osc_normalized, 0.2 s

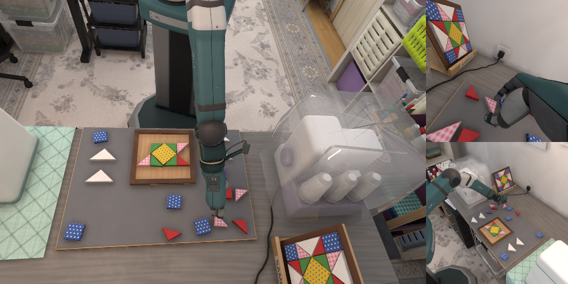R 664 346 71, -4 29 -96, 99 10 -1, 20, tips 15 22 125, 15 71 125, 6 44 74. Base. Camera 937 280 782, -56 -1 -83, -23 96 14

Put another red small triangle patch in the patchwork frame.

[0.065, 0.232, -0.056, 0.227, 0.019, -0.158, 0.58, 0.000, 0.000, 0.000, 0.000, 0.000, 0.000, 0.000, 0.000, 0.000, 0.000, 0.000, 0.000]
